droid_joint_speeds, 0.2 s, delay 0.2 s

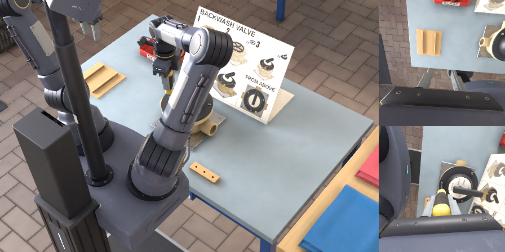R joints -18 33 35 106 -33 67 -37, 336 25 260, 0 0 -100, 96 28 0, 29. L joints 3 -4 -15 108 -21 70 -12, 325 376 307, 0 0 -100, 0 -100 0, 46. Torso joints 566. Base. Camera -645 -980 1540, 50 47 -73, 65 -76 -5

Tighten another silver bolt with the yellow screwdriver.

[0.30, 0.18, 0.45, -0.01, -0.27, 0.17, -2.02, 1.00, 0.00, 0.00, 0.00, 0.00, 0.00, 0.00, 0.00, 0.58, 0.000, 0.000, 0.000, 0.00]
